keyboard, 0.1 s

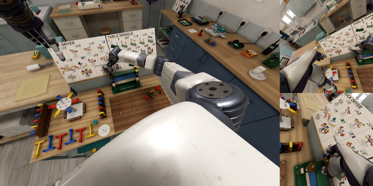R -256 572 575, 1 100 0, -90 1 44, 29, tips 15 25 124, 24 69 125, 6 69 125, -10 40 66, -21 39 60. L -317 214 334, 0 100 0, 63 0 -78, 96, tips 15 12 123, 21 -106 124, 4 -106 125, -13 -107 122, -28 -104 102. Base. Head -39 57. Camera 782, 0 84 54, 100 0 0

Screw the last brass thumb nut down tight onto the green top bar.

-
